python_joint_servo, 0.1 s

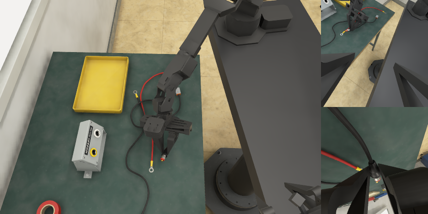R joints 46 42 76 38 35 -43, 435 23 45, 11 62 -78, -90 39 19, 15. L joints 38 -32 130 34 51 127, 241 217 257, 15 -67 -73, -97 -22 0, 66. Camera 465 285 786, -4 -49 -87, -99 12 -2
right.servo_j([0.805, 0.730, 1.325, 0.663, 0.607, -0.750])
right.gripper.move(0.015)
left.servo_j([0.661, -0.554, 2.262, 0.591, 0.896, 2.210])
left.gripper.move(0.066)

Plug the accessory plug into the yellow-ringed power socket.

right.servo_j([0.788, 0.705, 1.366, 0.756, 0.537, -0.609])
right.gripper.move(0.005)
